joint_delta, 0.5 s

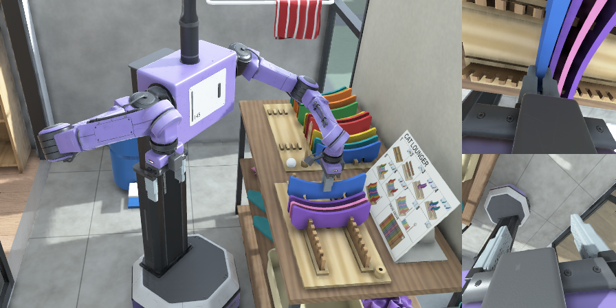R joints 79 101 130 122 -12 -147 85, 329 -429 419, 0 0 -100, 0 -100 0, 94. L joints 62 35 110 87 -77 -112 127, 547 163 145, 0 0 -100, 68 -73 0, 11. Torso joints 830. Base. Camera 1026 -1141 1244, -46 67 -59, 81 59 4

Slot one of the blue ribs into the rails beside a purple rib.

R499499501500501499502500 L478497485481460550466496 B500500500
